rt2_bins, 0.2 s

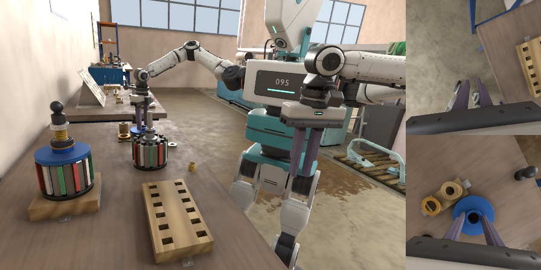R 216 -647 37, 0 0 -100, -98 -17 0, 50. L 476 153 157, 0 0 -100, 59 -80 0, 22. Base. Camera 1049 208 419, -81 -48 -33, -53 85 6

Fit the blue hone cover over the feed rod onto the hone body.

0 136 138 153 128 128 128 175 128 128 128 128 128 128 212 128 128 128
